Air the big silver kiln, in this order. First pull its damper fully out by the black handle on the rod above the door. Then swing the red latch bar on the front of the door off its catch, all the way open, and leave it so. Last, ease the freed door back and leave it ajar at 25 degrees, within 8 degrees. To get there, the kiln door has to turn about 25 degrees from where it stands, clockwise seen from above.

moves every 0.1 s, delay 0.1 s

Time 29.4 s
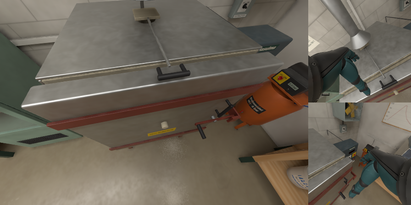C558 R580507278479594527583502556096t515488623i521606624m504606625r487607622e625515201 L500495307500600500522500402096t515512623i521394624m504394625r487393622e456501229

hold
R500498500 L500497500e500497500
R500491500e500491500 L500491500e500491500
R500483500e500483500 L500483500e500484500
R500477500e499478500 L500477500e504480501
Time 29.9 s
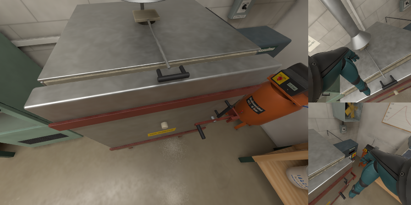C558 R580507278479594527583502556096t515488623i521606624m504606625r487607622e625516201 L500494307500600500522500402096t515512623i521394624m504394625r487393622e457502230

R500473500e497476500 L500473500e509481502
R500475500e498477500 L500476500e506481501
R500479500e500480500 L500480500e500480500
R500482500e501481500 L500481500e498479500
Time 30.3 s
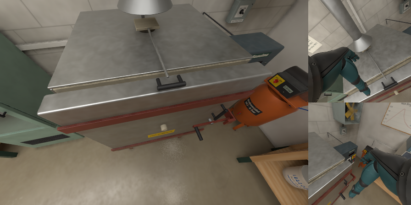C558 R580505278479594527583502556096t515488623i521606624m504606625r487607622e624515201 L500493307500600500522500402096t515512623i521394624m504394625r487393622e459503230

R500483500e502481500 L500482501e496479500
R500487500e503484500 L500487501e491478498
L500494500e493487498
hold
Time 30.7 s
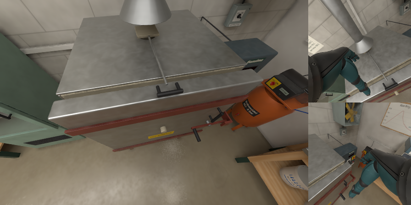C558 R580507278479594527583502556096t515488623i521606624m504606625r487607622e624515201 L500495308500600500521500402096t515512623i521394624m504394625r487393622e457502230

hold
hold
hold
hold
B500497503
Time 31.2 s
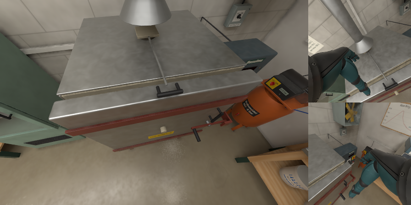C558 R580508278479594527583502556096t515488623i521606624m504606625r487607622e625515201 L500495308500600500522500402096t515512623i521394624m504394625r487393622e457501229

B500491508
B500484513
B500478518
B499472524
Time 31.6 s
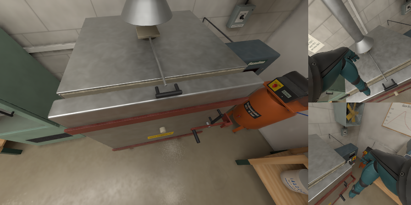C558 R580508278479594527583502556096t515488623i521606624m504606625r487607622e624515200 L500495308500600500522500402096t515512623i521394624m504394625r487393622e456501230

B499466529
B498460533
B496455537
B495450541
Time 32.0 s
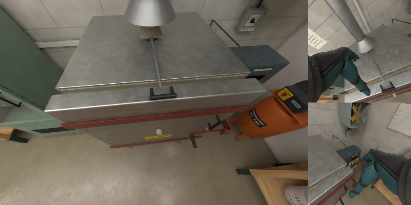C558 R580508278479594527583502556096t515488623i521606624m504606625r487607622e622515199 L500495308500600500522500402096t515512623i521394624m504394625r487393622e455501230

B493446544
B490442547
B487438550
B485435553
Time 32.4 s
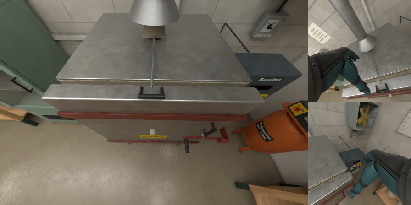C558 R580508278479594527583502556096t515488623i521606624m504606625r487607622e621515199 L500495308500600500522500402096t515512623i521394624m504394625r487393622e454501231

B482433554
B478433555
B474433556
B471433557
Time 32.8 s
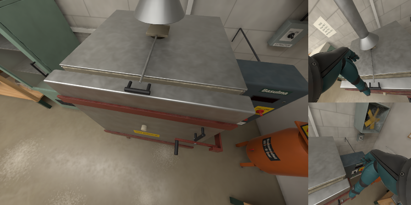C558 R580508278480594527583502556096t515488623i521606624m504606625r487607622e621515199 L500495308500600500522500402096t515512623i521394624m504394625r487393622e454501232

B469434557
B467437556
L500500500 B465441554
B464444553
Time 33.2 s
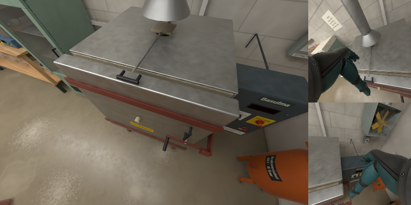C558 R580508278480594527583502556096t515488623i521606624m504606625r487607622e621515200 L500495308500600500522500402096t515512623i521394624m504394625r487393622e454501232

B464448551
B464453548
B465457545
B466462541
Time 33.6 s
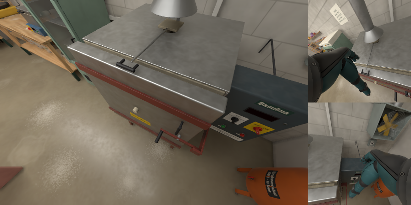C558 R580508278480594527583502556096t515488623i521606624m504606625r487607622e622515200 L500495308500600500522500402096t515512623i521394624m504394625r487393622e455501232

B468467538
B472472534
B475477529
B479481524
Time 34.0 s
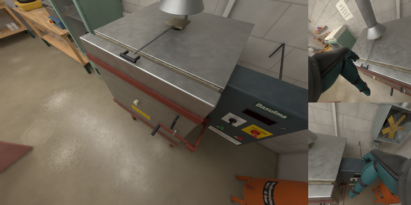C558 R580507278480594527583502556096t515488623i521606624m504606625r487607622e623515200 L500495308500600500522500402096t515512623i521394624m504394625r487393622e455501231

B483485519
B487490514
B492494509
B496497504
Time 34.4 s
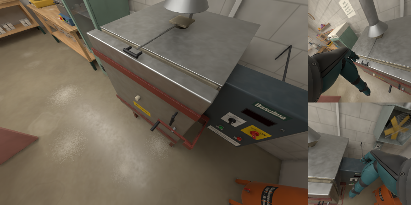C558 R580508278479594527583502556096t515488623i521606624m504606625r487607622e624515201 L500495308500600500522500402096t515512623i521394624m504394625r487393622e456501230

hold
hold
hold
L497506504501502500500t500497501i500501501m500501500r500502500
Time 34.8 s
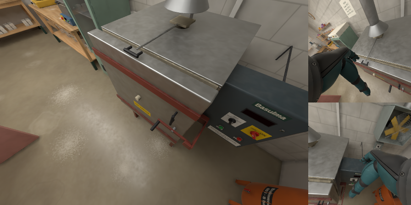C558 R580508278479594527583502556096t515488623i521606624m504606625r487607622e625515201 L500495307500600500522500402096t515512623i521394624m504394625r487393622e457501229

L494512509503504500500t500492502i500504501m500503500r500504500e473500504
L490517512504507499500t500495501i500503501
L489520514505508499500t500486503i500508502m500507500r500505500
L488522516505508499500t500499500i500503501m500501500r500503500
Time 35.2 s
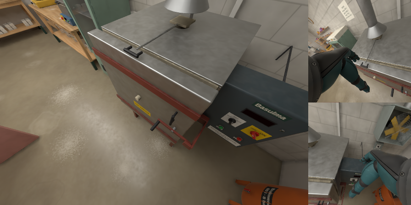C558 R580508278479594527583502556096t515488623i521606624m504606625r487607622e625515201 L497500312501600504514504401093t515505625i521398625m504397625r488397622e447501231

L488522517506509499500t500493501i500506501m500502500r500505500
L488523517506509499500t500503498i500501499m500504500
L488523516505509499500t500497500i500502500m500504500r500504500
L487523517505509499500t500501499i500500499m500504500r500503500
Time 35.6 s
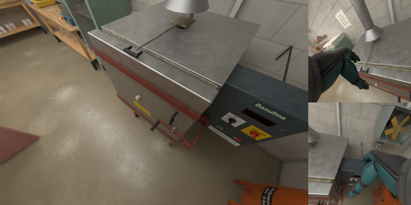C558 R580508278479594527583502556096t515488623i521606624m504606625r487607622e625515201 L492510319503599513501513401082t515500625i521404626m504402625r488403622e432503232

L487522517505508499500t500498500i500501500m500501500r500504500
L487522517506508499500t500487501i500507501m500504500
L488523517506509499500t500498499i500503499m500505500r500505500
L487523517505509499500t500500499i500501499m500505500r500504500
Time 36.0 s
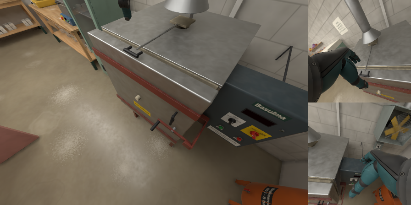C558 R580508278479594527583502556096t515488623i521606624m504606625r487607622e625515201 L487520327506598520489521403071t515493626i521408627m504405625r488407622e420508234

L487523517505509499500t500502499i500500499m500505500r500505500e479514503
L487523517505508499500t500497500i500505500m500505500r500504500
L487523517505508499500t500496500m500505500r500505500
L488523517506509499500t500496500i500505500m500505500r500504500
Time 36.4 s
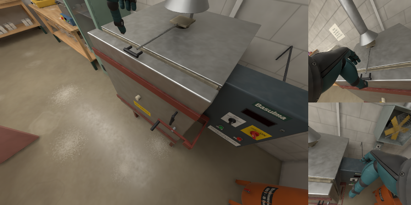C558 R580507278479594527583502556096t515488623i521606624m504606625r487607622e625515201 L481530335510596527477528407067t515494625i521411625m504412625r488413621e410515236

L487523517506509499500t500496500i500505500m500505500r500505500
L487523517505508499500t500496500i500505500m500505500r500504500
L488523517505508499500t500496500i500505500m500505500r500505500
L489525518505508499500t500496500i500505500m500505500
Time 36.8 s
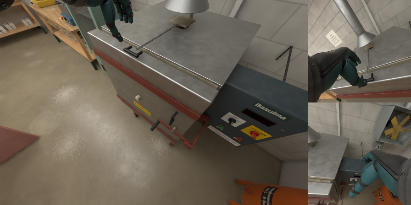C558 R580507278479594527583502556096t515488623i521606624m504606625r487607622e625515201 L476540343515593533465536413056t515489625i521418625m504418625r488419621e402523239

L491528519505507499500t500496500i500505500m500505500r500504500
L496532519504505499500t500496500i500504500
L500534517502504499500t500496500i500503500m500502500r500503500e499515510
L503529513501502500500t500494499i500504499m500502499
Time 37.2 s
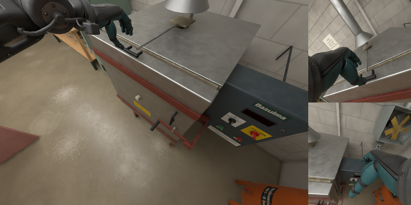C558 R580507278479594527583502556096t515488623i521606624m504606625r487607622e625515201 L474553351520591537458542420045t515484625i521423625m504424625r488423622e398533243

L504520509t500488498i500507499m500504499r500501500
L503511504t500498500i500501500m500501500
Lt500504501i500497501m500499501
Li500496501
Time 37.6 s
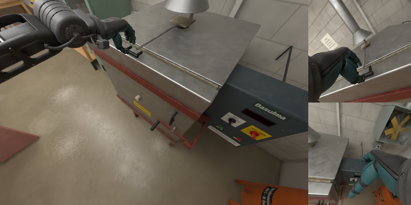C558 R580507278479594527583502556096t515488623i521606624m504606625r487607622e625515201 L475561354520591537457542420035t515477624i521427625m504426625r488424622e399536246

hold
L500501500t499500500i500501500m500501500r500501500
L501506503t500499500
L502512505t500498500r500502500
